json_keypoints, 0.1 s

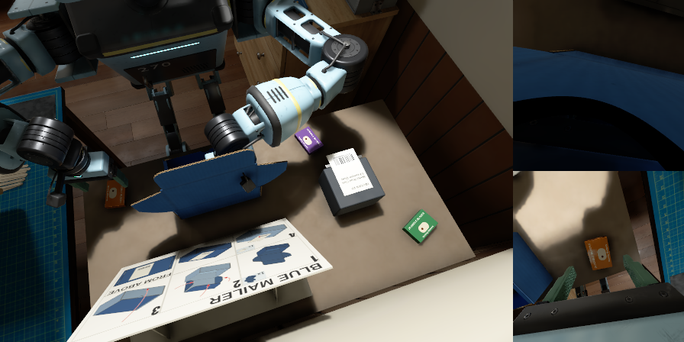R 431 -232 78, 1 1 -100, -18 -98 -1, 86. L 488 81 35, -1 0 -100, -2 -100 0, 53. Base. Camera 782 53 735, -38 12 -92, 29 96 0
{"right": {"points": [430.1, -232.5, 197.6, 440.4, -179.5, 78.0, 421.5, -283.9, 77.2]}, "left": {"points": [488.5, 80.7, 154.7, 487.0, 44.6, 34.7, 488.4, 117.3, 34.8]}, "base": [0.0, 0.0, 0.000]}

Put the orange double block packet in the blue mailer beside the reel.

{"right": {"points": [429.9, -233.9, 151.6, 440.1, -180.9, 32.0, 421.3, -285.2, 31.2]}, "left": {"points": [487.4, 82.4, 209.7, 486.0, 46.3, 89.7, 487.3, 119.0, 89.8]}}
